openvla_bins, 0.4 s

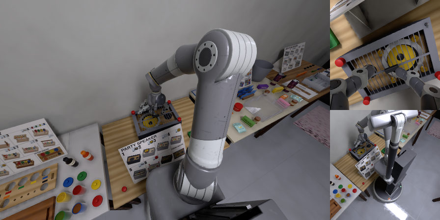R -51 12 829, 0 64 77, -100 -6 5, 42, tips 0 -33 176, 30 125 157, 0 32 178, -30 124 157. Base. Camera 942, 0 -64 -77

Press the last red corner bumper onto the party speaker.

93 179 81 129 152 155 70 128 128 128 128 128 128 128 128 128 128 128 128 128 128 128
